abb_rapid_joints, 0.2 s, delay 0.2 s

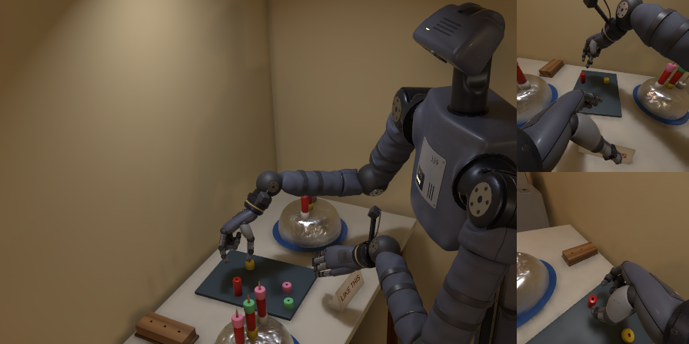R joints 8 31 -6 100 43 -61 21, 541 -262 929, 3 41 -91, 100 -7 -1, 27, tips 14 17 124, 15 76 125, 6 44 74, -10 40 66, -21 39 59. L joints 22 11 -87 111 -11 -58 100, 271 -197 926, -14 -65 -75, -98 22 0, 96, tips 15 12 123, 21 -106 124, 4 -106 125, -13 -107 122, -28 -104 102. Torso joints 827. Camera 559 1065 1907, -6 -88 -48, -99 11 -7
T_ROB_R: MoveAbsJ [7.6,30.8,-6.0,100.0,42.8,-61.4,21.4], vmax, fine, tool0;
T_ROB_R: g_MoveTo 27.5;
T_ROB_R: Set_thumb [14.4,17.4,124.2];
T_ROB_R: Set_index [14.9,76.0,125.1];
T_ROB_R: Set_middle [6.3,43.7,74.2];
T_ROB_R: Set_ring [-9.8,39.9,65.9];
T_ROB_R: Set_little [-21.1,39.1,59.5];
T_ROB_L: MoveAbsJ [22.5,11.4,-86.7,111.2,-11.1,-58.3,100.1], vmax, fine, tool0;
T_ROB_L: g_MoveTo 96.0;
T_ROB_L: Set_thumb [15.1,12.0,123.1];
T_ROB_L: Set_index [21.1,-105.7,124.2];
T_ROB_L: Set_middle [4.0,-106.2,125.3];
T_ROB_L: Set_ring [-12.5,-106.9,121.5];
T_ROB_L: Set_little [-28.1,-104.4,102.2];
Set_torso [827.0];

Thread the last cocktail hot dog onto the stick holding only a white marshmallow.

T_ROB_R: MoveAbsJ [8.7,28.0,-8.5,94.4,41.2,-57.1,19.0], vmax, fine, tool0;
T_ROB_R: g_MoveTo 27.7;
T_ROB_R: Set_thumb [14.5,17.4,124.3];
T_ROB_R: Set_index [14.7,76.1,124.9];
T_ROB_R: Set_middle [6.3,43.9,74.0];
T_ROB_R: Set_ring [-9.9,39.9,65.5];
T_ROB_R: Set_little [-20.9,39.0,59.5];
T_ROB_L: MoveAbsJ [22.5,11.5,-86.7,111.2,-11.0,-58.2,100.1], vmax, fine, tool0;
